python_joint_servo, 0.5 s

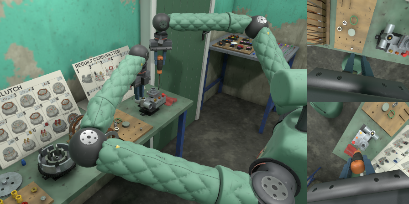R joints 133 36 -115 92 123 -91 90, 779 -176 1120, 0 0 -100, 65 76 0, 31. L joints 104 32 -82 101 -75 102 -109, 733 44 1027, 0 0 -100, 0 -100 0, 21. Torso joints 452. Base. Camera 49 835 1626, 52 -68 -52, -79 -61 2
right.servo_j([2.319, 0.628, -2.008, 1.613, 2.147, -1.589, 1.572])
right.gripper.move(0.031)
left.servo_j([1.816, 0.552, -1.426, 1.759, -1.317, 1.788, -1.895])
left.gripper.move(0.021)
torso.move(0.452)
base.move(0.000, 0.000, 0.000)

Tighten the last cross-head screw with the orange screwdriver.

right.servo_j([2.237, 0.657, -1.884, 1.617, 2.079, -1.657, 0.559])
right.gripper.move(0.000)
